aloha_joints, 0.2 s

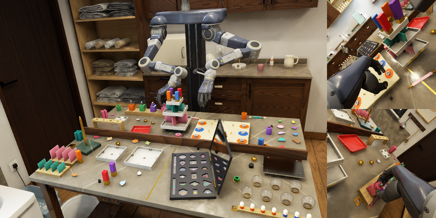R joints -10 53 -81 69 22 -111 127, 451 15 85, 1 -6 -100, 59 -81 6, 19, tips 15 29 124, 24 64 126, 6 61 125, -9 40 58, -22 40 52. L joints 81 68 -109 109 36 -49 45, 463 300 133, 3 0 -100, -100 0 -3, 26, tips 15 -26 124, 23 -67 126, 6 -68 126, -10 -40 66, -21 -39 59. Torso joints 715. Base. Camera 1787 873 752, -77 -50 -40, -51 86 -9
[1.422, 1.193, -1.910, 1.897, 0.623, -0.864, 0.791, 0.27, 0.015, -0.026, 0.124, 0.023, -0.067, 0.126, 0.006, -0.068, 0.126, -0.010, -0.040, 0.066, -0.021, -0.039, 0.059, -0.177, 0.932, -1.417, 1.199, 0.392, -1.946, 2.217, 0.20, 0.015, 0.029, 0.124, 0.024, 0.064, 0.126, 0.006, 0.061, 0.125, -0.009, 0.040, 0.058, -0.022, 0.040, 0.052, 0.715, 0.000, 0.000, 0.000]

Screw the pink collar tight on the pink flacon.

[1.422, 1.193, -1.910, 1.899, 0.622, -0.865, 0.792, 0.27, 0.015, -0.026, 0.125, 0.023, -0.068, 0.126, 0.006, -0.068, 0.126, -0.010, -0.040, 0.066, -0.020, -0.039, 0.059, -0.127, 0.927, -1.464, 1.266, 0.368, -1.905, 2.152, 0.27, 0.016, 0.025, 0.123, 0.024, 0.068, 0.125, 0.006, 0.065, 0.124, -0.010, 0.040, 0.058, -0.021, 0.040, 0.053, 0.715, 0.000, 0.000, 0.000]
